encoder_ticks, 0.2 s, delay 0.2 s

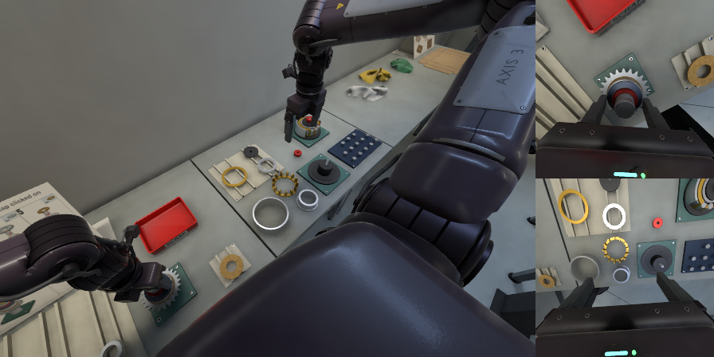R joints -12 125 2 104 -69 30 114, 416 -462 282, 0 0 -100, 0 -100 0, 110. L joints 99 32 -116 118 -68 -3 137, 374 108 109, 0 0 -100, -61 -80 0, 62. Torso joints 830. Base. Camera 112 -51 674, 46 -41 -79, -66 -75 0
1914,3472,2065,3227,1266,2393,3341,110,3176,2412,725,3396,1280,2011,3603,62,830,0,0,2048

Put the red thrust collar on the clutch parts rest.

1913,3472,2065,3227,1266,2393,3341,110,3170,2416,721,3396,1286,2000,3599,20,830,0,0,2048
